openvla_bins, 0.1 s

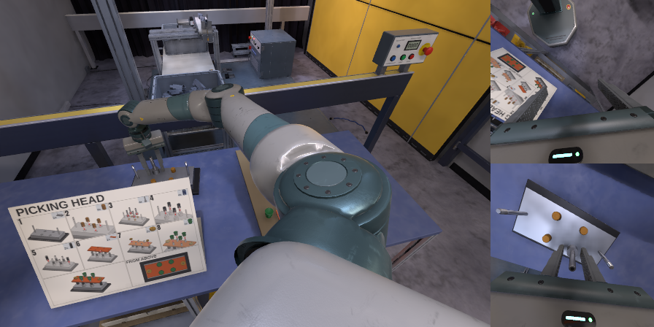R -360 25 911, 0 71 71, -91 30 -30, 42. L -465 259 235, 0 71 70, -46 62 -63, 128. Base. Head -62 45. Camera 718, 0 -71 -70

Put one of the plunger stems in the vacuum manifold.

128 128 128 128 128 128 88 128 128 128 128 128 128 255 128 128 128 128 128
